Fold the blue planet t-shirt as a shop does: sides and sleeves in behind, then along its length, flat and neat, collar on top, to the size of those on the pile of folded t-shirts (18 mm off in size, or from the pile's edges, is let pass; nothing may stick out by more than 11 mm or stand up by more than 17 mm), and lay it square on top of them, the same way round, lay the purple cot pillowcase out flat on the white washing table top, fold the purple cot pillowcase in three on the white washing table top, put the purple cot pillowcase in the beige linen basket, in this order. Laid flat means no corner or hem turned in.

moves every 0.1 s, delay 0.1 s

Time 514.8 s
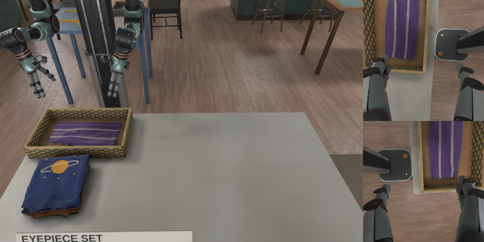C541 R344667503531595494502493400126t500425645i512574647m488574647e327625584 L423667504469595493498507600126t500575645i512426647m488426647e439625586

R498499510 L501499510
R498500509 L501499509
hold
hold
R500499501
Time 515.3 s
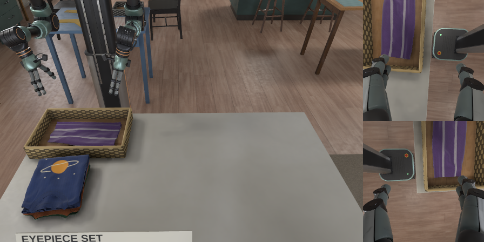C541 R344666507531595494502493400126t500425645i512574647m488574647e326624589 L424666508469595492498507600126t500575645i512426647m488426647e440624591

hold
hold
hold
hold
hold
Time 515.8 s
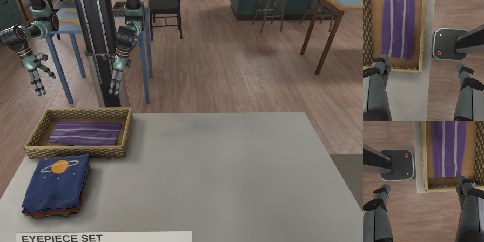C541 R344666507531595494502493400126t500425645i512574647m488574647e326624589 L424667508469595493498507600126t500575645i512426647m488426647e440624590

hold
hold
hold
hold
